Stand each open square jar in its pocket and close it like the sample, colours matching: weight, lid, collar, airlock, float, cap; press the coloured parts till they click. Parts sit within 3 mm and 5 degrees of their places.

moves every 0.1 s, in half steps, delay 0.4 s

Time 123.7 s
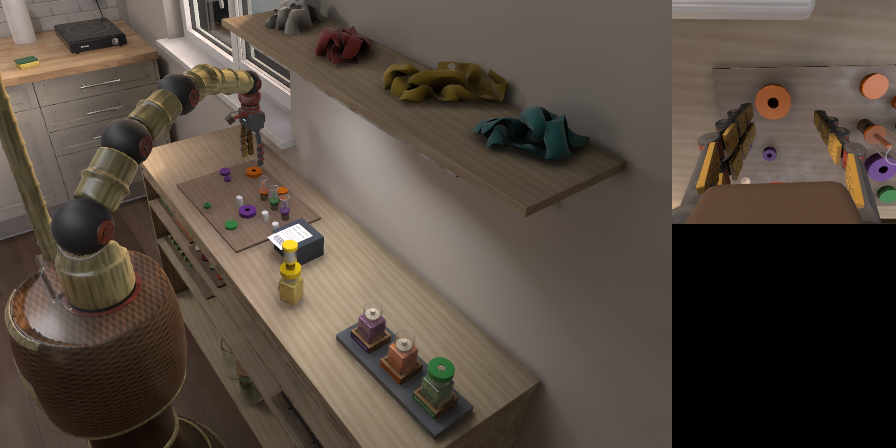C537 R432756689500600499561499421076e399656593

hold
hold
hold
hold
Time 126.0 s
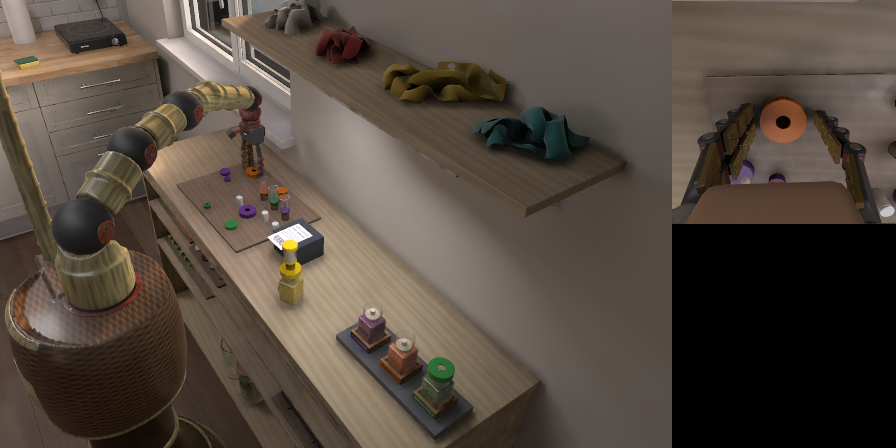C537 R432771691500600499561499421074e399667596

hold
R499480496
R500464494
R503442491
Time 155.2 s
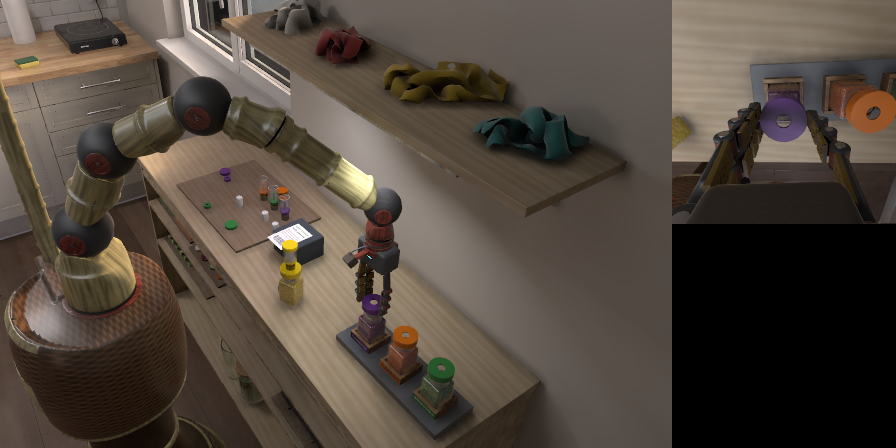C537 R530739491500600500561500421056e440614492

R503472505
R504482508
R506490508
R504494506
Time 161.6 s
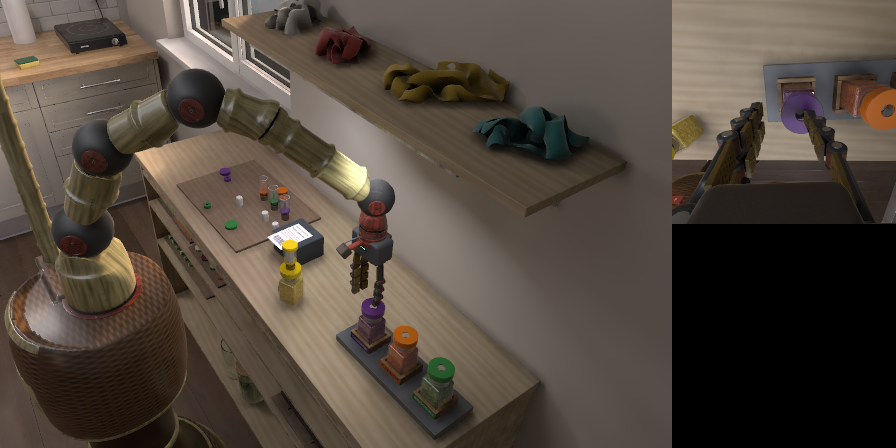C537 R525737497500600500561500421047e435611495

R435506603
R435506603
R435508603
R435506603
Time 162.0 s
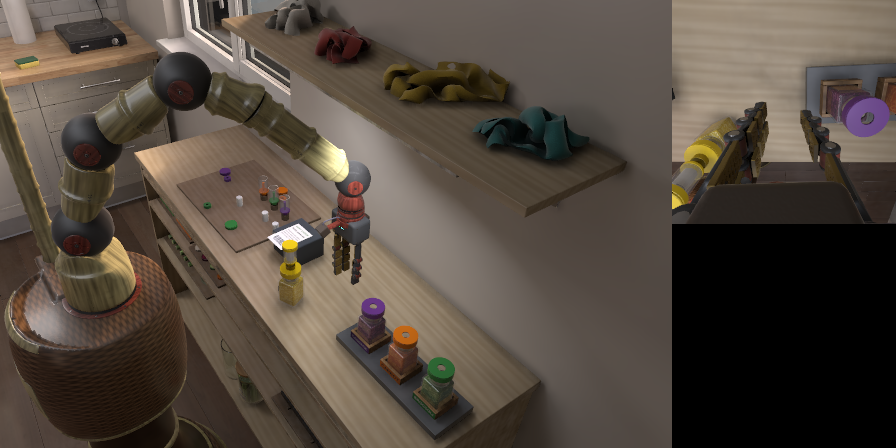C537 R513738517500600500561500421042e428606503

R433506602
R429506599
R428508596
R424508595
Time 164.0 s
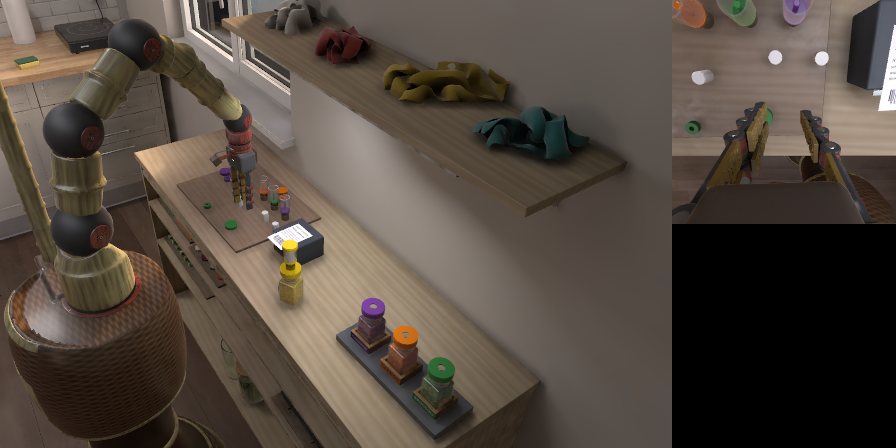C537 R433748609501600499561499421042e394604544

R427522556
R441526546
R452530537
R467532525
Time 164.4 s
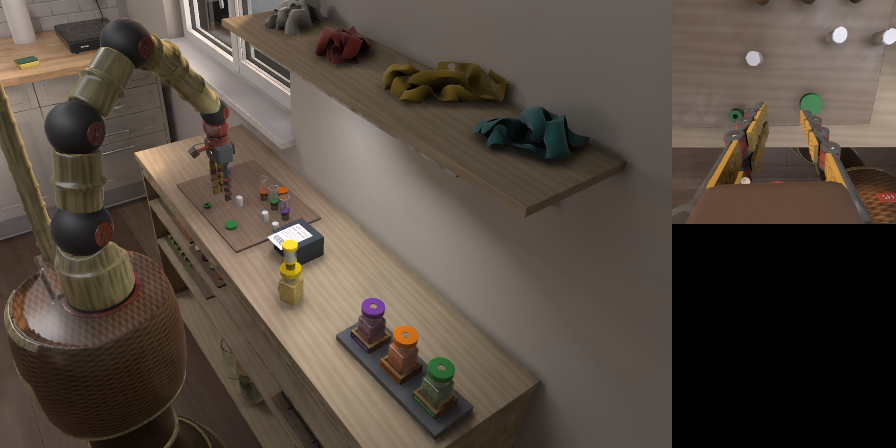C537 R414750623501600499561499421042e387608553

R479534514
R490526505
R496516501
R499504497
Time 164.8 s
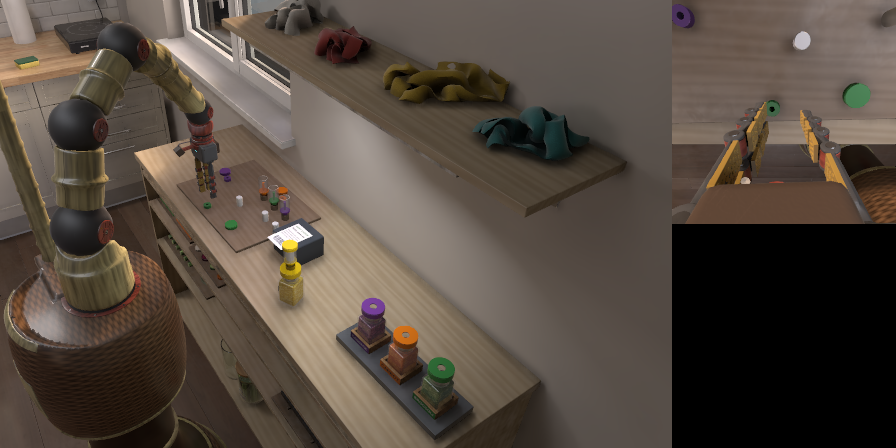C537 R401756634500600500561499421042e382613561

hold
hold
hold
R501498498
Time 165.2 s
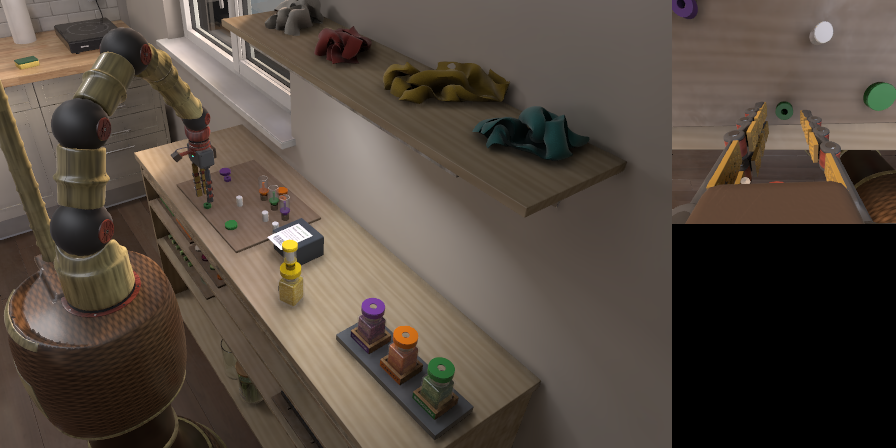C537 R398762636500600500561500421042e381616565

R501500498
R501510496
R499520496
R500528494
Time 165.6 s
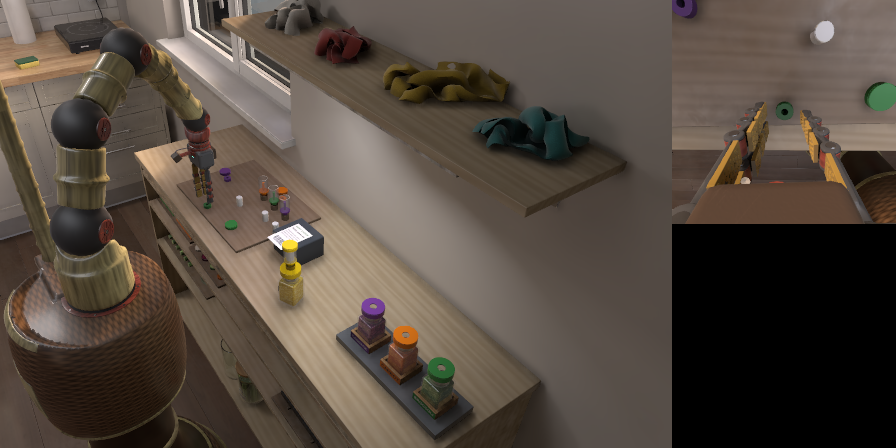C537 R398763636500600500561500421042e382617565

R501526498500500500470
R501520498
R501512498
hold
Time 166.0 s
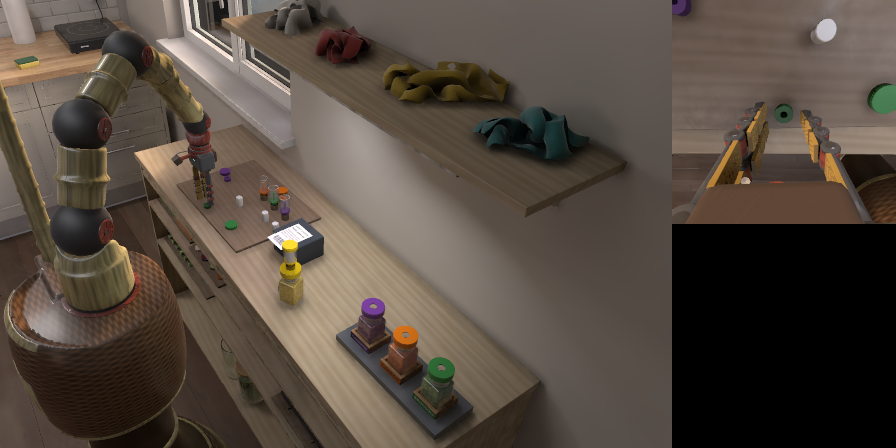C537 R398766636500600500561500421042e382618566

hold
hold
R499496497
hold
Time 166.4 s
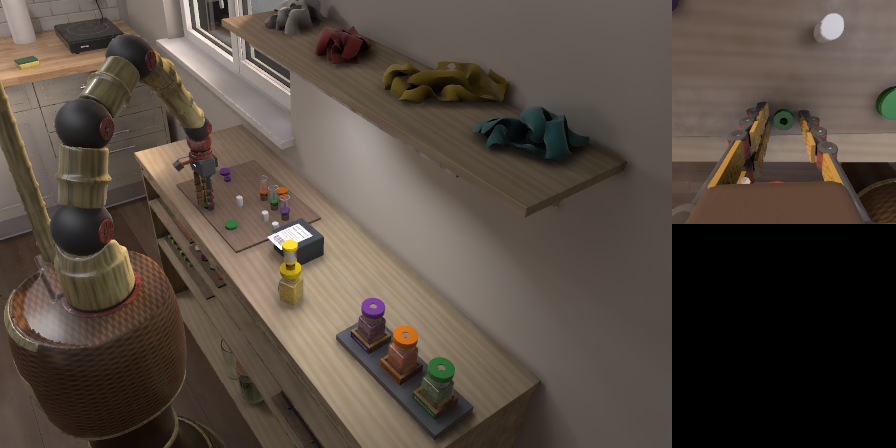C537 R399770636500600500561500421034e383621568

hold
hold
hold
hold
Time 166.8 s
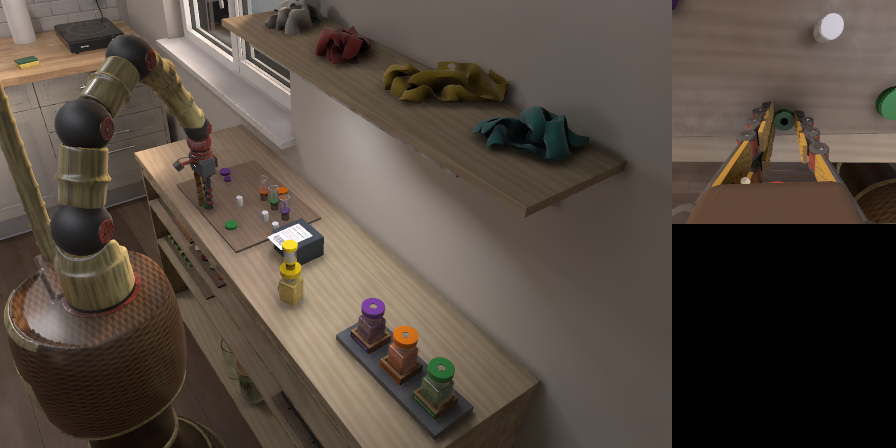C537 R399770636500600500561500421025e383621568

R502496494
hold
hold
hold
R499480496
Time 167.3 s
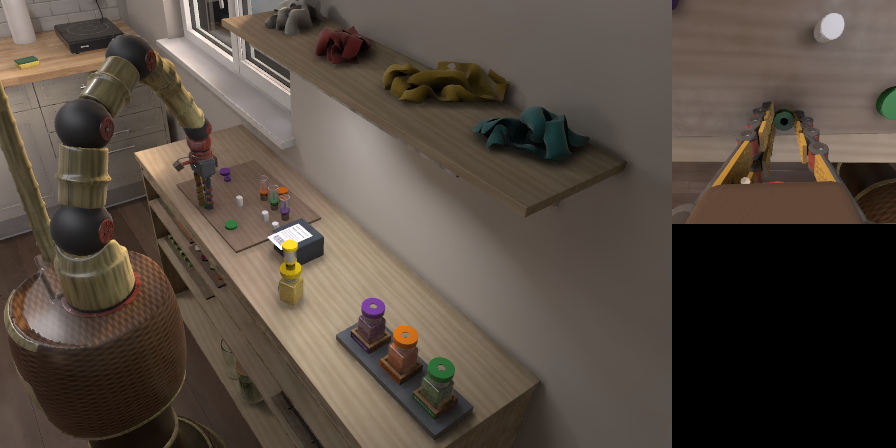C537 R399770636500600500561500421024e383621568

R502462494
R505442491
R511436487
R516434482
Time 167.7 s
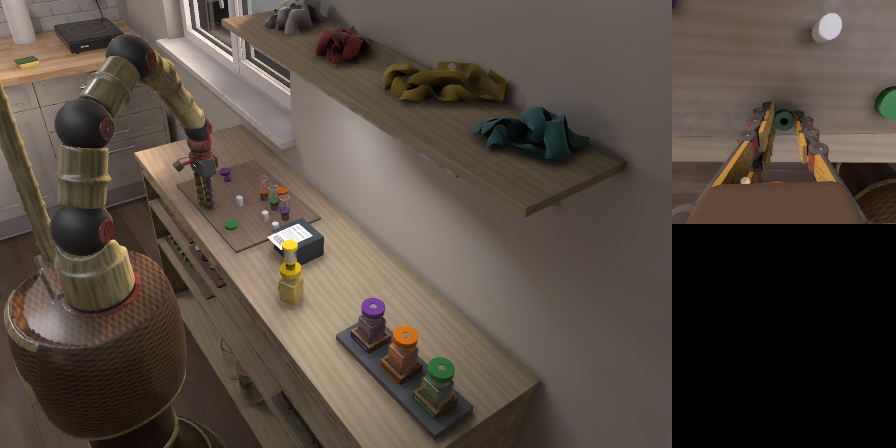C537 R399770635500600500561500421024e383621568

R524438478
R531446470
R537450464
R545458458
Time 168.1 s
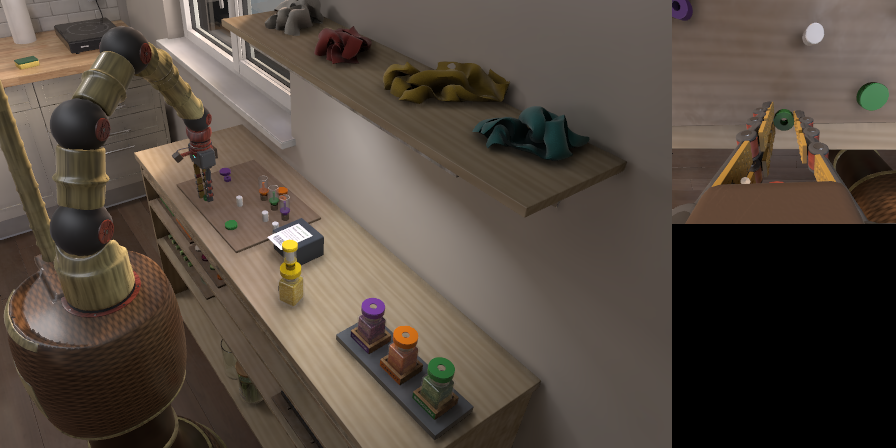C537 R400759634500600501561500421024e382615563

R549464453
R558470445
R567474438
R578480429
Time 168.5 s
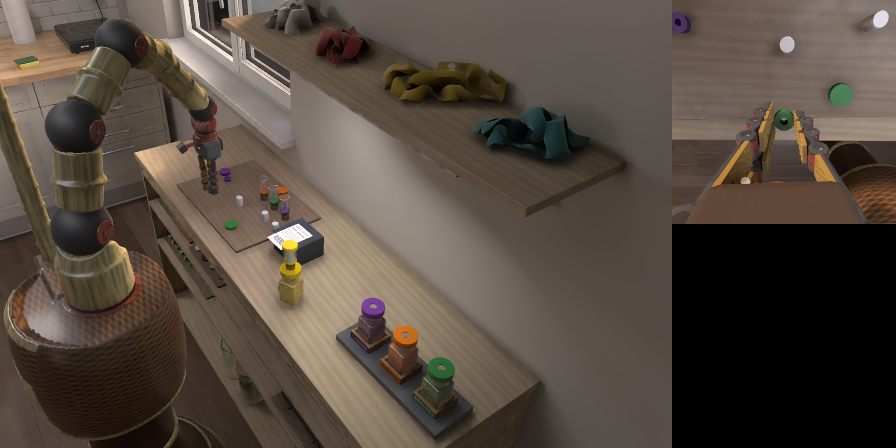C537 R407749628500600500561501421024e384608555

R585486423
R590488420
R590490418
R590490420
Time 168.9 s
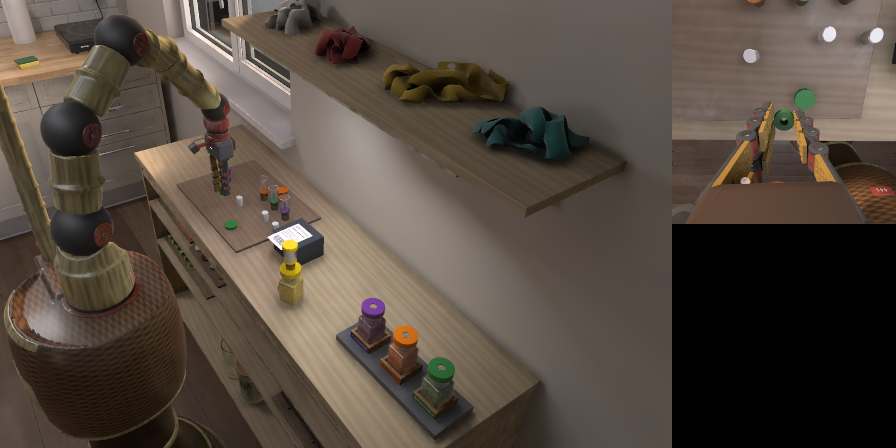C537 R419744617499600500561501421024e387604547

R588490418
R588490418499500497500
R590490418
R592490419
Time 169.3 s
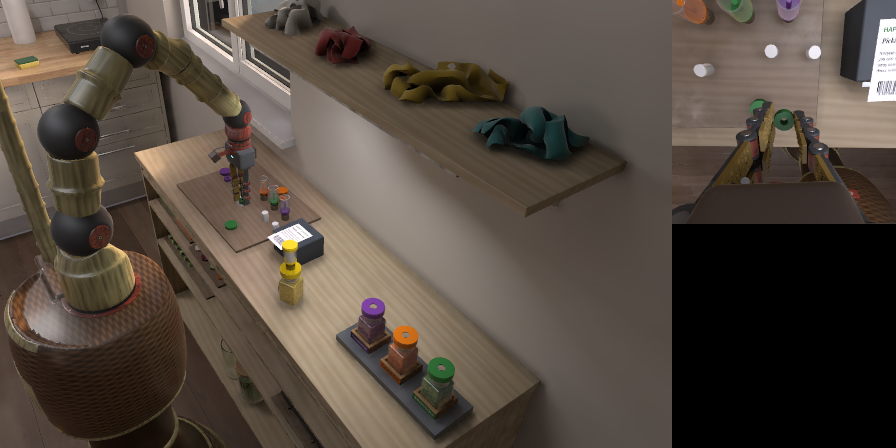C537 R438742602499600501561501421024e394601538

R592490419
R590488418
R588490418
R587490415
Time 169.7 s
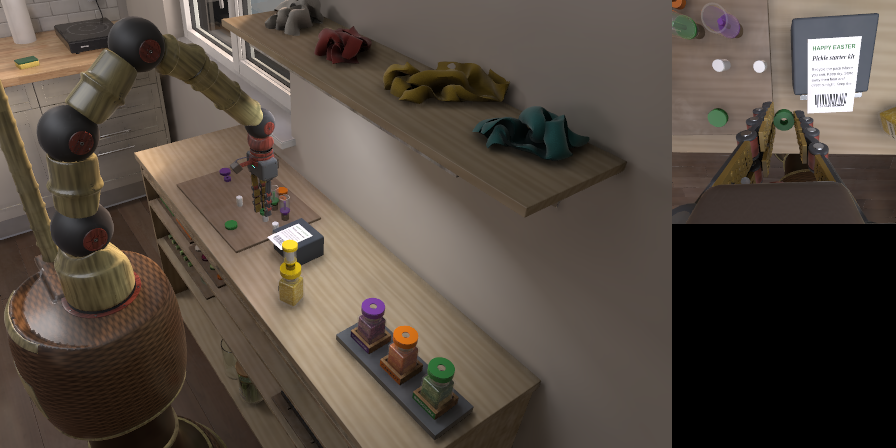C537 R456741586499600501561501421024e400600531

R587490415
R586488412
R583490409
R581490409
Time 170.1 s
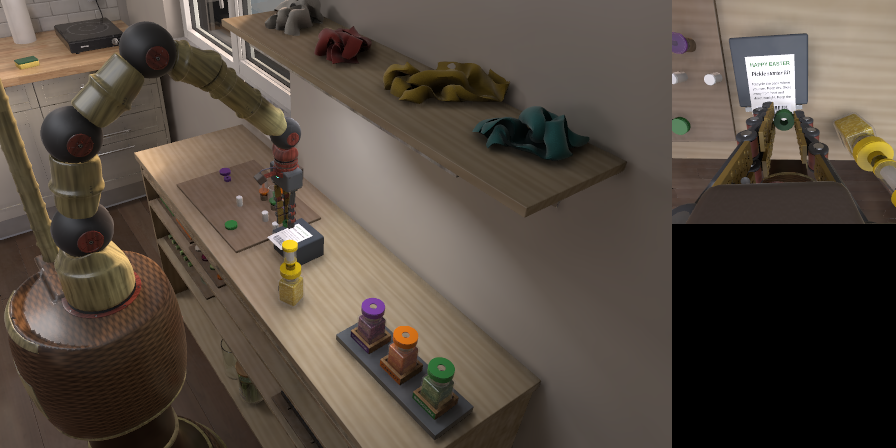C537 R474739569499600501561501421024e408600524

R579490408
R576490405
R574490404
R570490403
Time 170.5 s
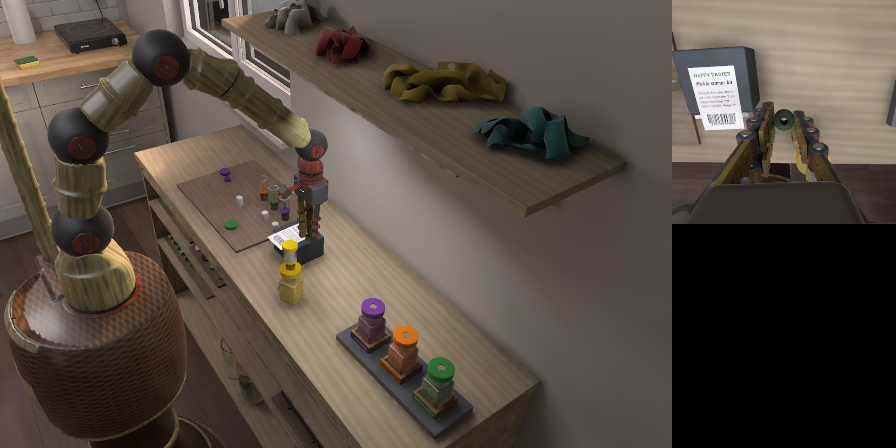C537 R491737552499600501561501421024e415602518

R568490402
R567490400
R565490399
R564488401
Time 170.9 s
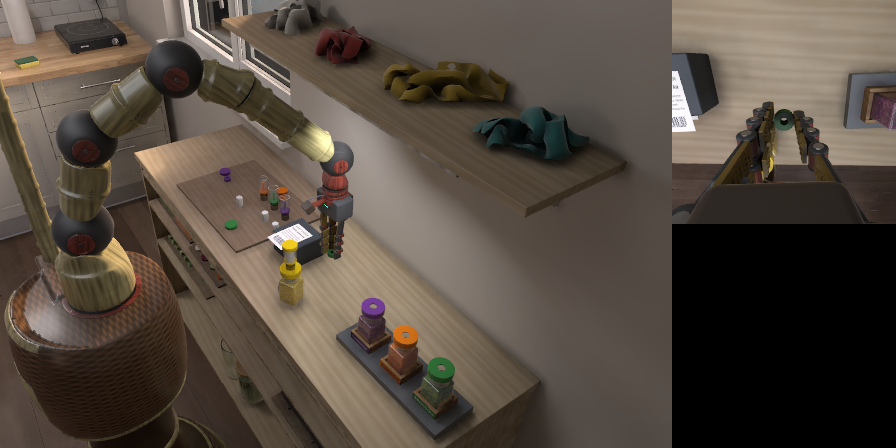C537 R506736533499600501561501421024e423604511

R562488401
R562488401
R562488401
R562490402
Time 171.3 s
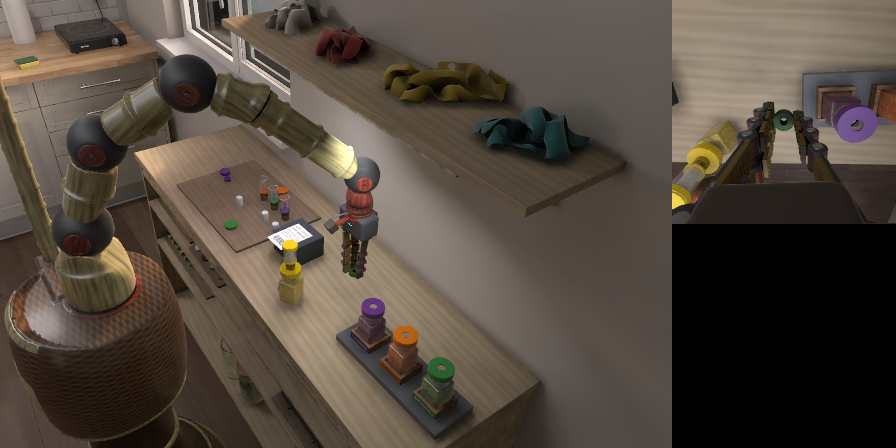C537 R520735512499600501561501421023e431608502

R562490401
R560490400
R560488400
R560490402
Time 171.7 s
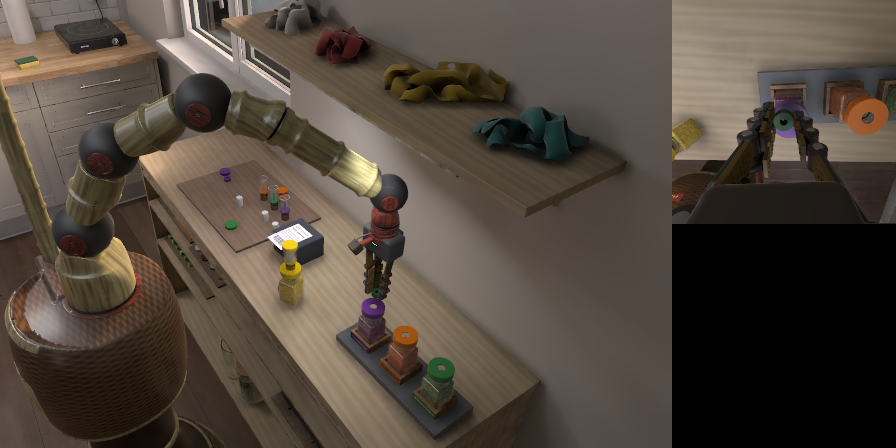C537 R534733492499600500561501421023e439613494

R559490404
R557494411
R550496418499500497500
R542502430
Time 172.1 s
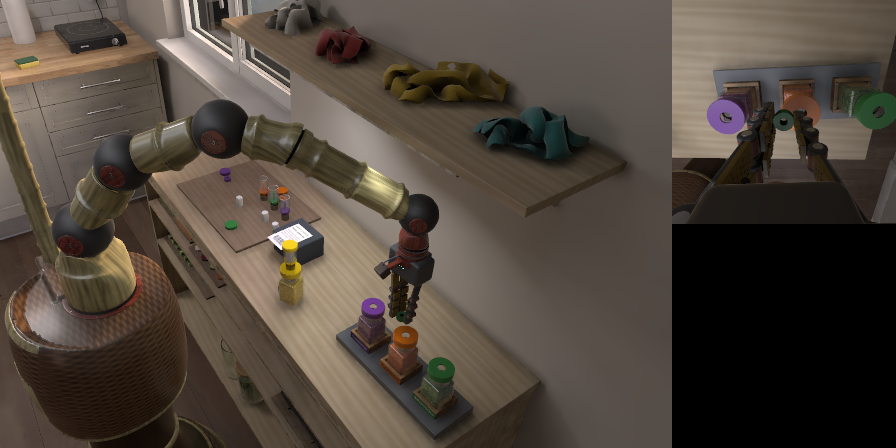C537 R547731472499600500561501421023e448622484

R535504440
R525510456
R520512466
R510514482
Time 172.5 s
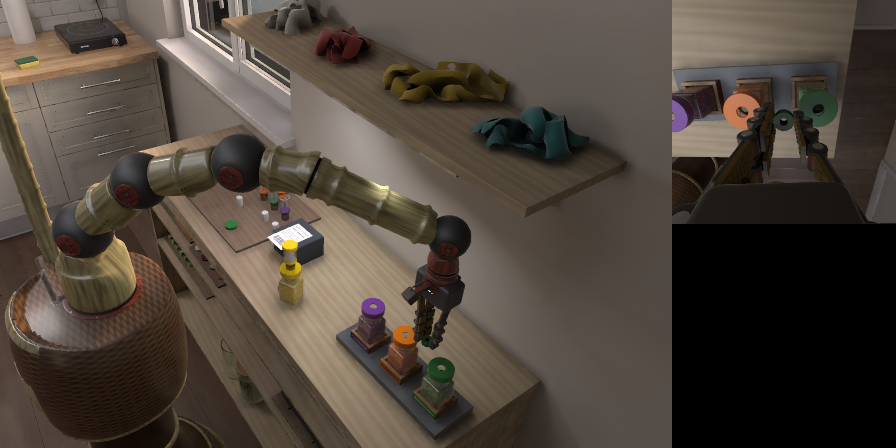C537 R559731454499600500561501421023e457634475

R503510491
R497504497
hold
R496496501
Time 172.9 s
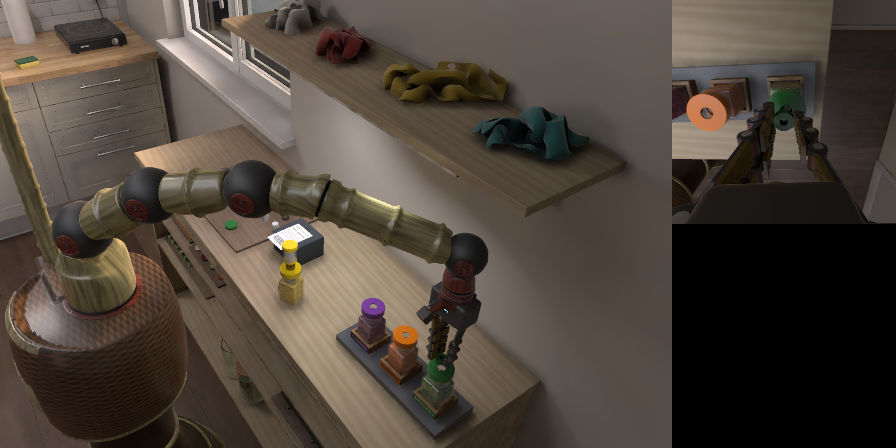C537 R565734445500600500561500421023e463645469

hold
hold
hold
hold
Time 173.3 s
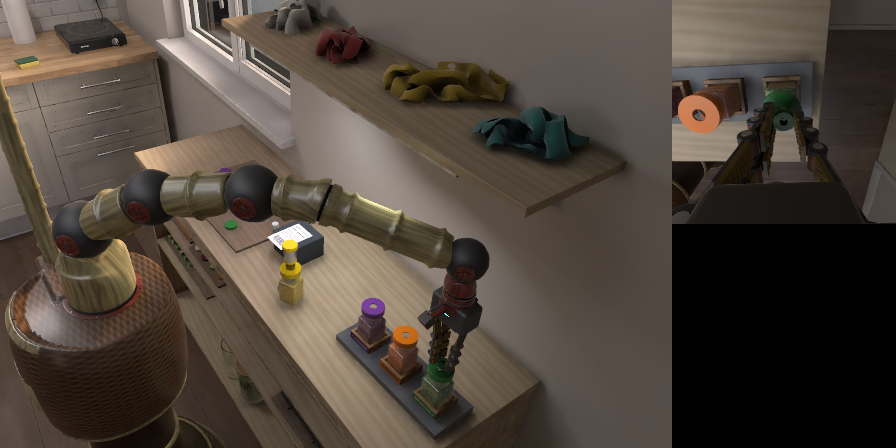C537 R565735444500600500561500420023e464647469

R492494504
R492496506
R492496504
hold
hold
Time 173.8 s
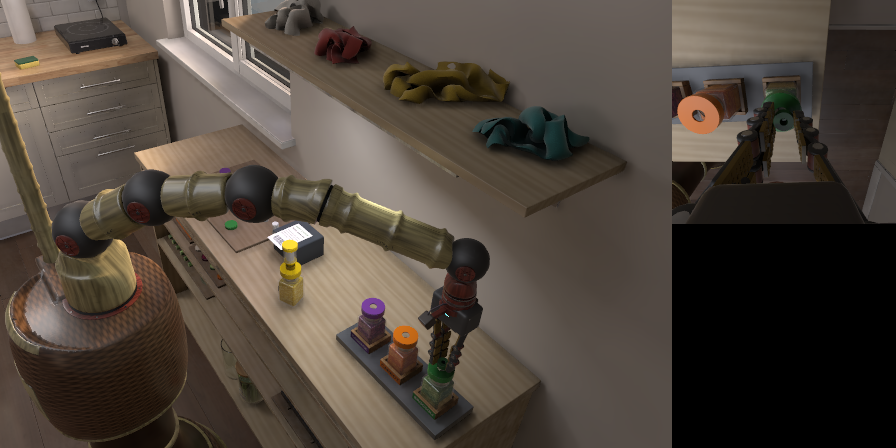C537 R565736444500600500561500420023e464647469

R497500501
R499504504
R499506504
R497506503
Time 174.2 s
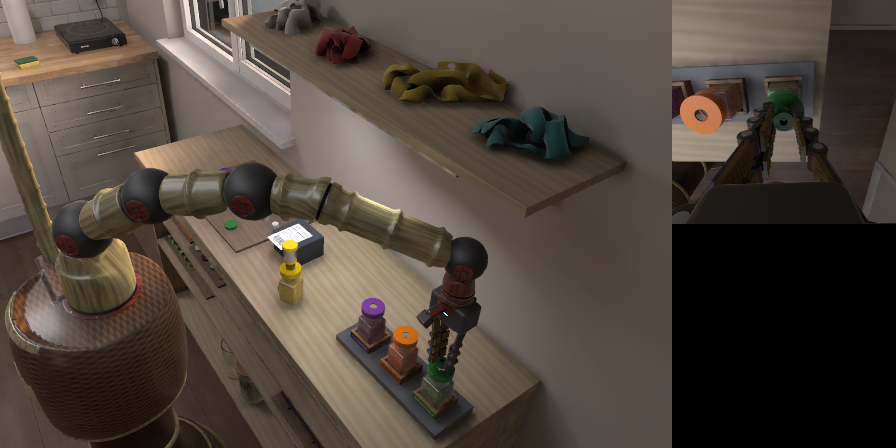C537 R564735445500600500561500420023e463646469

R496506501
R496504501
R496502501
R496498501
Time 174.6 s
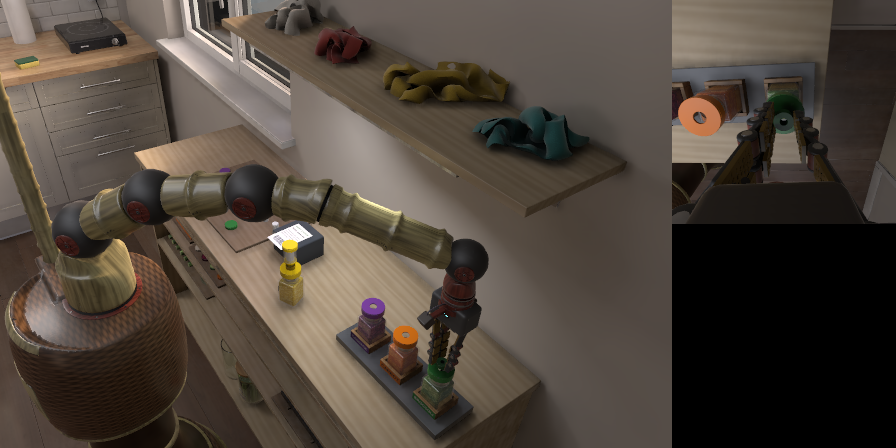C537 R565737445500600500561500420023e464647469

hold
hold
hold
R496498501
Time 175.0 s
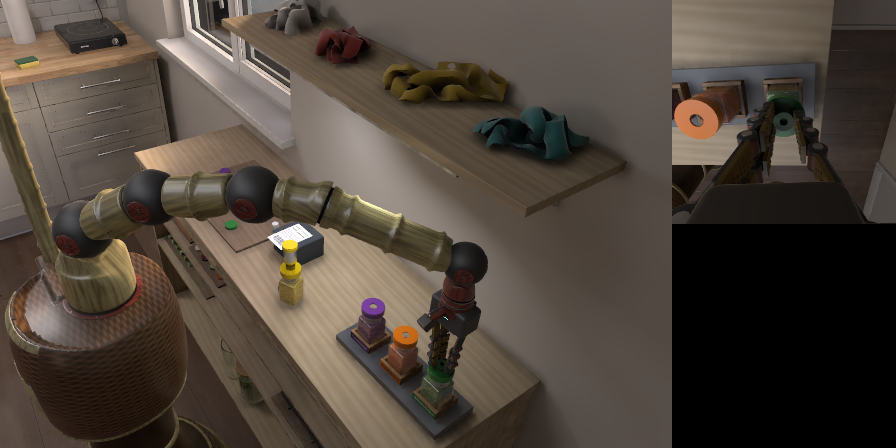C537 R565738445500600500561500420023e464648469

R496502501
R496506501
R494510500
R494516500
R494520500
R493524502
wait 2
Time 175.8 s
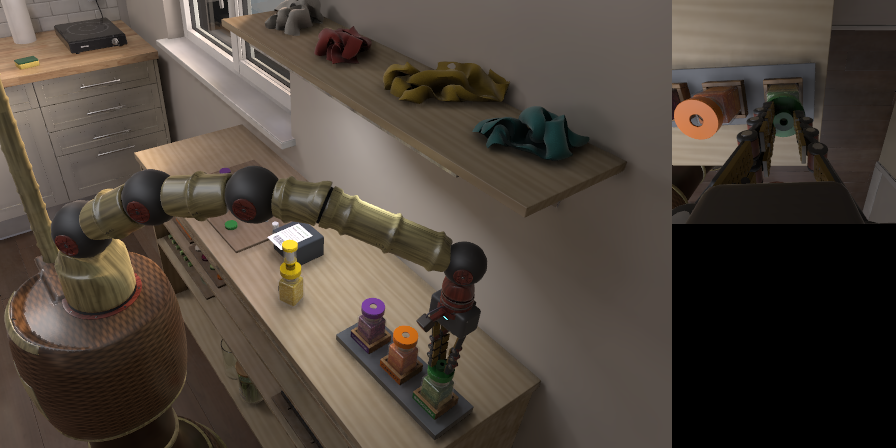C537 R565739445500600500561500420023e464648469

R494514500
R496504501
R496500501
R496496501500500500515
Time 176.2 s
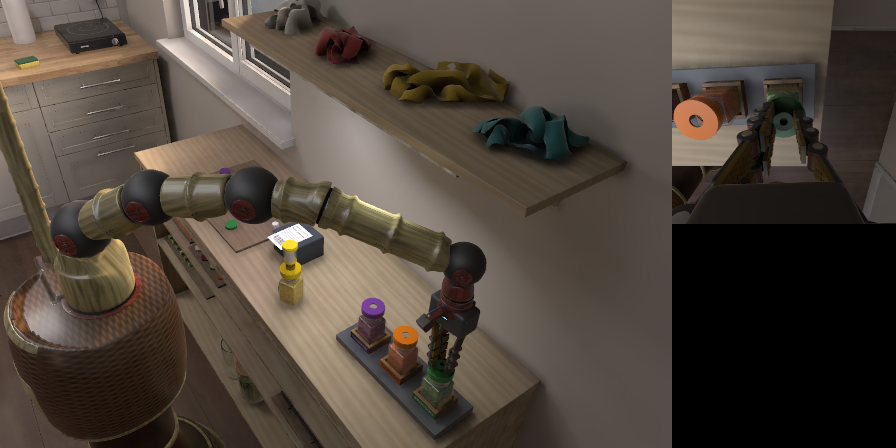C537 R565739445500600500561499421023e464649469

hold
R496494501
hold
hold
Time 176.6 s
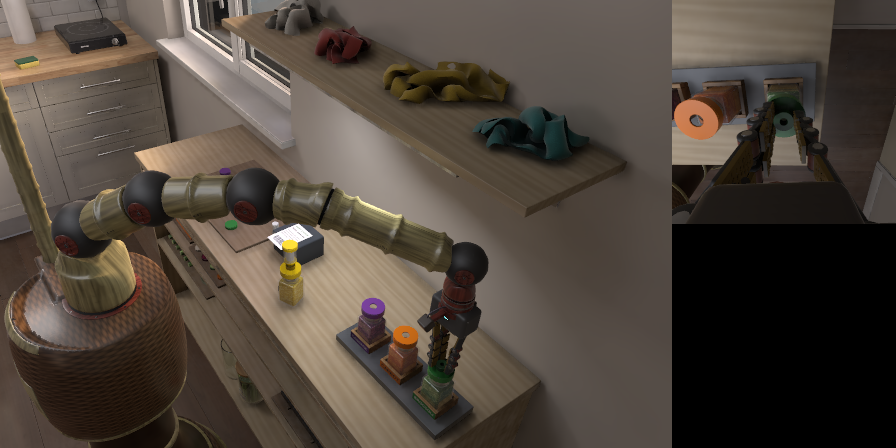C537 R565739445499600500561500421023e465649469

hold
hold
R496484501
R494476504
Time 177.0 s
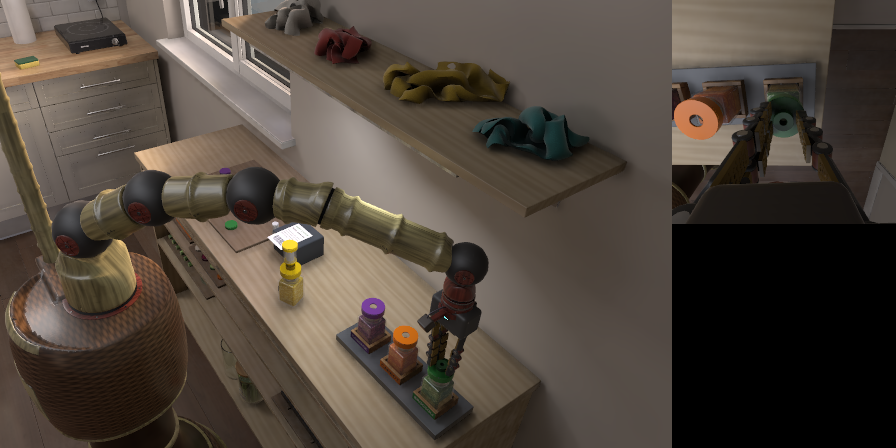C537 R565739445499600500561500421034e464648469

R488474517
R478482535500498500500
R466486558500492500500
R458482575501488498500
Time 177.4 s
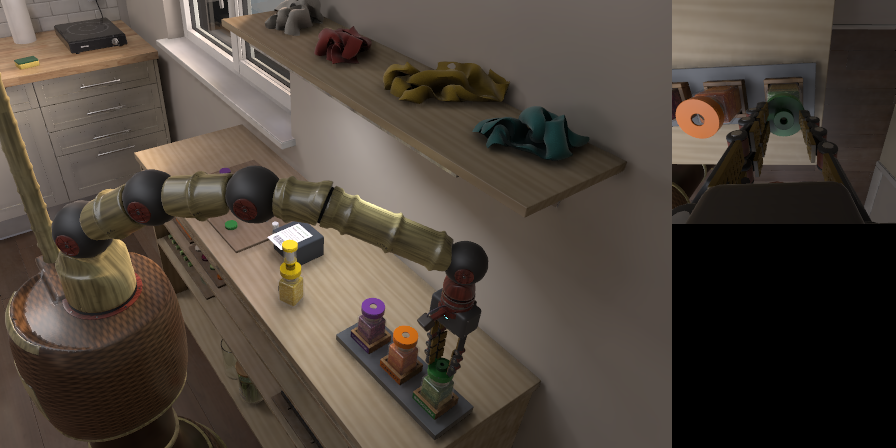C537 R565737445500600500561500421038e464648469

R449482591500482500500
R444482599500476500500
R443486603500470500500
R445490604502470501500
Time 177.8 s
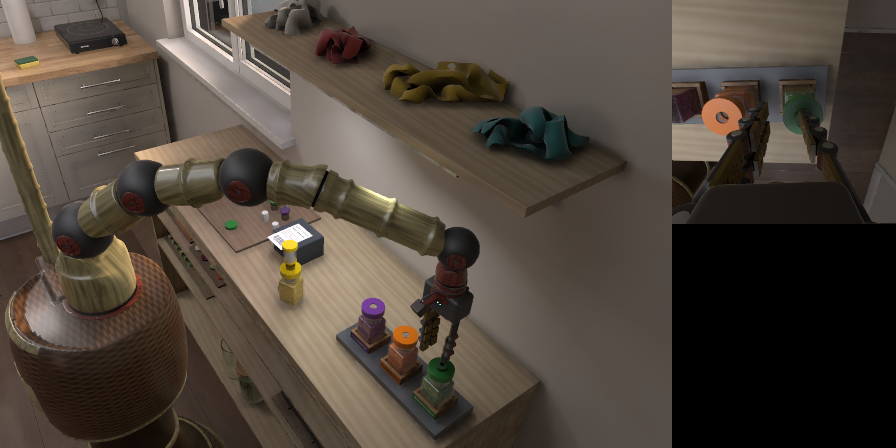C537 R561734453500600500563500423038e461640473

R445496604501468503497
R445502604501466503500
R445508604500466500497
R443512603500468500500
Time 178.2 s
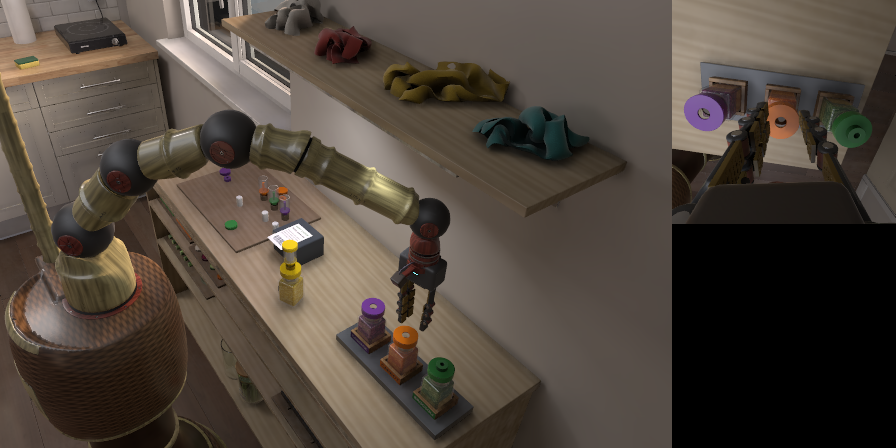C537 R550732473501600499576499435038e452626483

R445516598502470501500
R448522593502472501500
R455526584502476501500
R457528579502480501500
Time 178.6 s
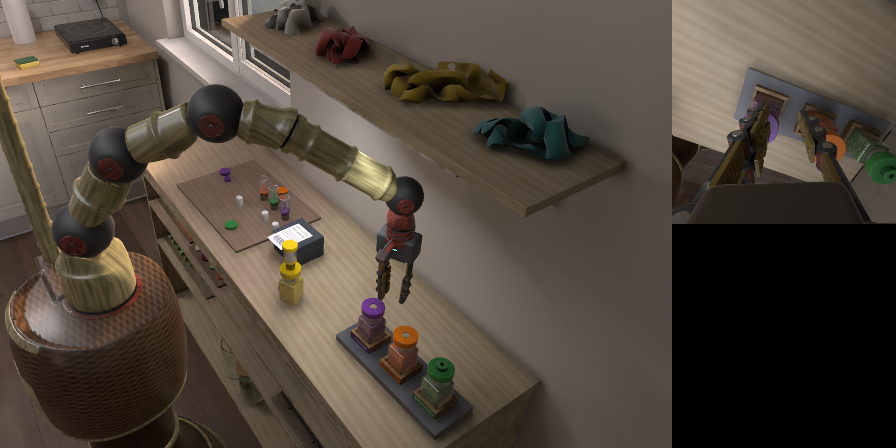C537 R540733494501600499589499454035e445618493

R463526568502484501500
R466524558500488500500
R473520544
R480518534
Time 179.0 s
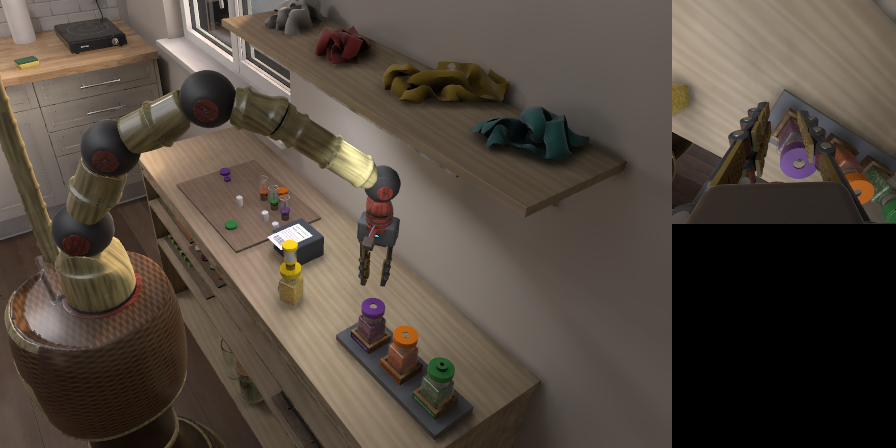C537 R530739513500600500596500471035e440615501

R487514521
R492510512
R494504504
hold
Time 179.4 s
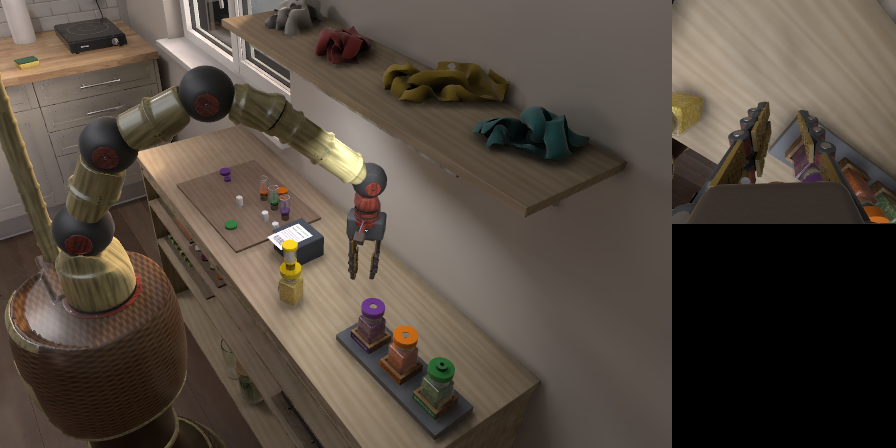C537 R524744524500600499598499478035e438615507

hold
hold
hold
R497494501e504514501
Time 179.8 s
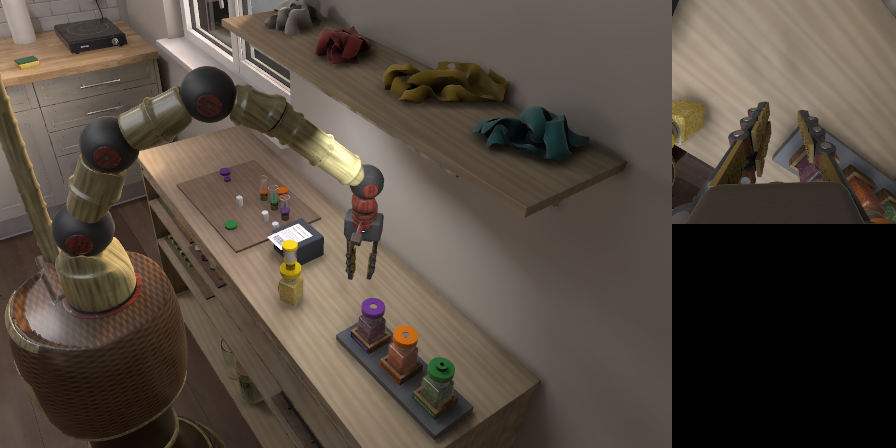C537 R523747526500600500598500478035e439616509

Re499520502
Re496524501
Re496526501
Re496528501
Re496530501
R498496499e496528501
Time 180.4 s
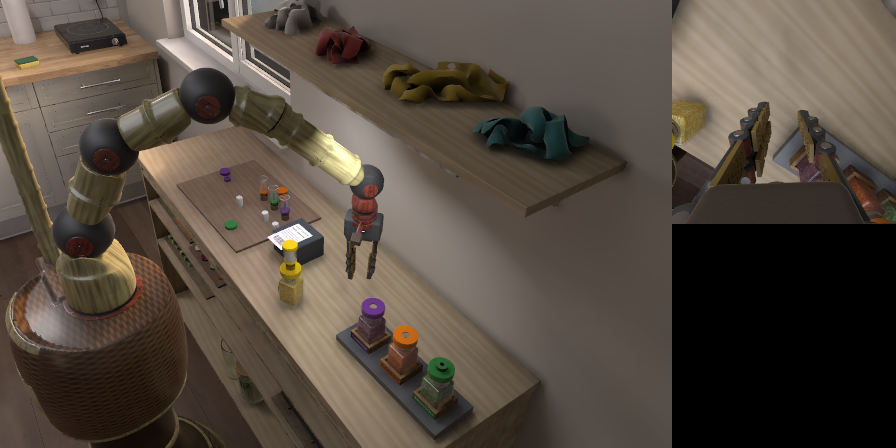C537 R523747526500600500598500478035e438617508

Re498526499
Re502522501
R496498501
hold
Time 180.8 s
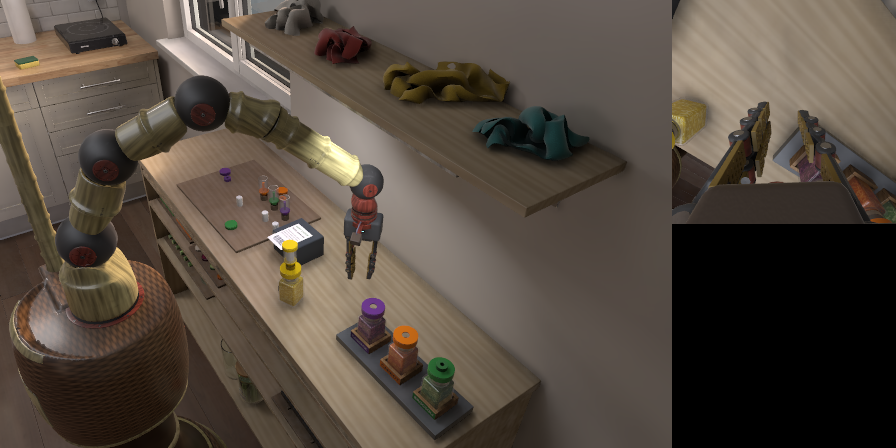C537 R523747526500600500598500478035e435621508

hold
hold
hold
hold
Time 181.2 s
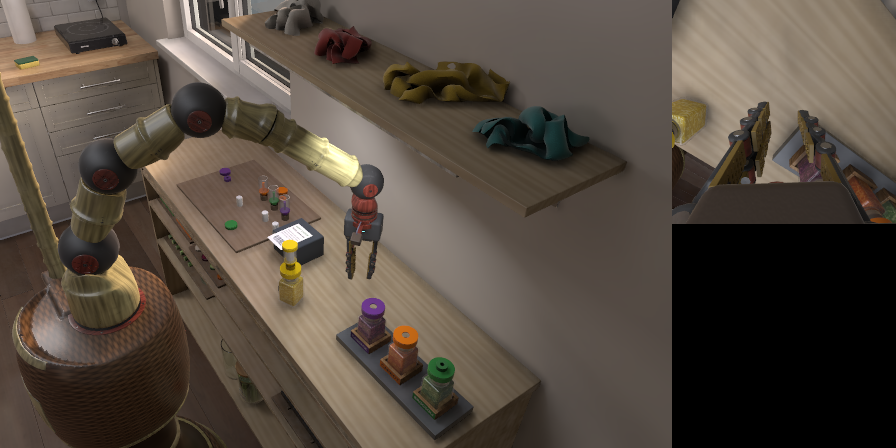C537 R523746526500600500598500478035e433624507

hold
R498496499e508510503
R498494499e504514501
Re500520500
Re497524501
Re497528501
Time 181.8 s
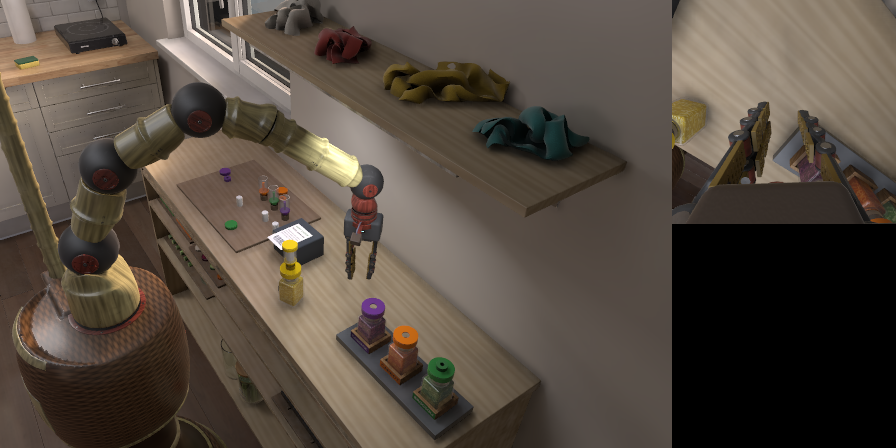C537 R523747526500600500598500478035e433624508

Re496530501
Re496532501
Re496532501
Re497530501
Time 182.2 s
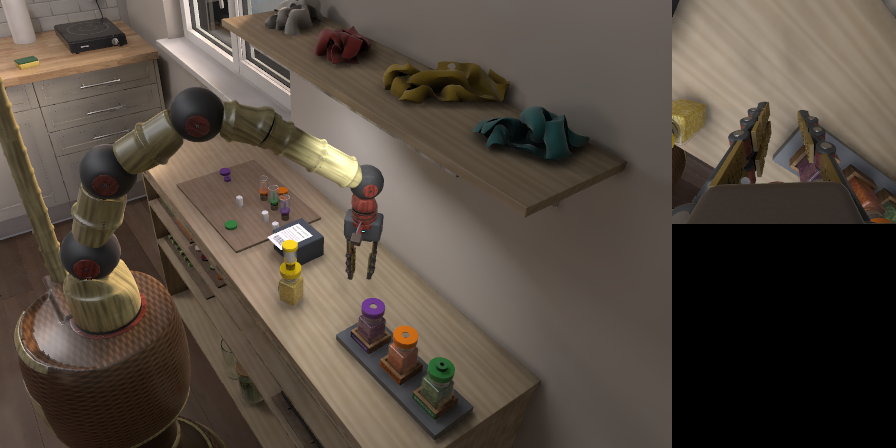C537 R523747526500600500598500478035e432626507

R496496501e497530501
Re497530501
R496498501e499532502
Re502532501
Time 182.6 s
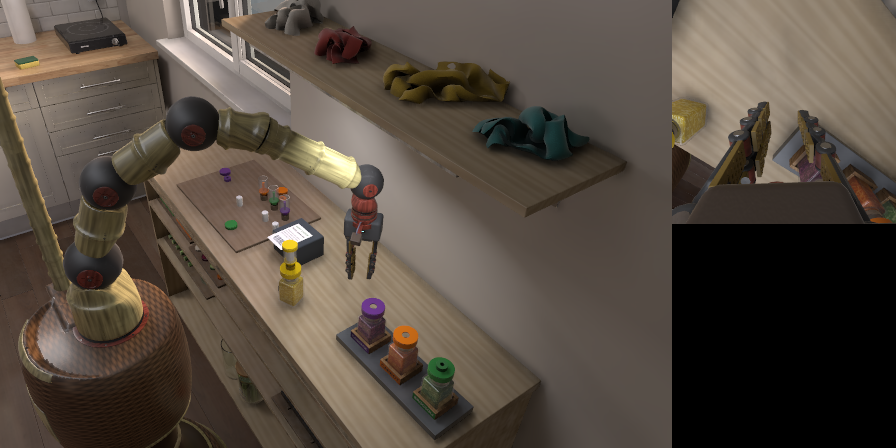C537 R523746526500600500598500478035e430631507

Re502530501
Re504520501
hold
hold
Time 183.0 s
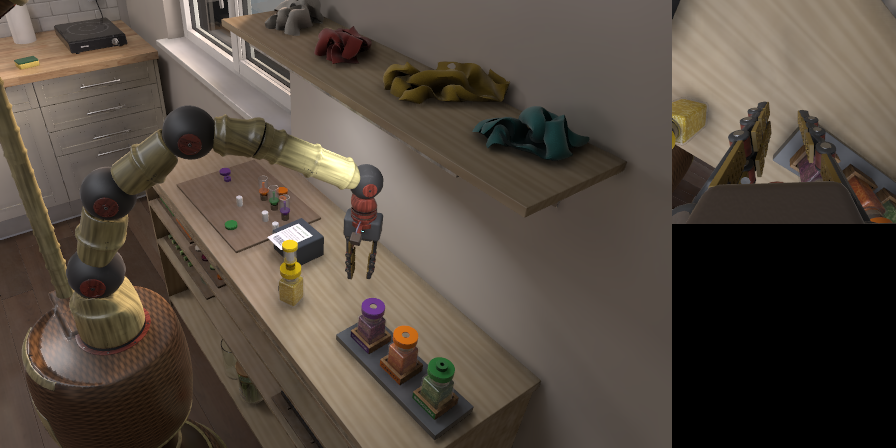C537 R523746526500600500598500478035e427636506

hold
hold
hold
hold
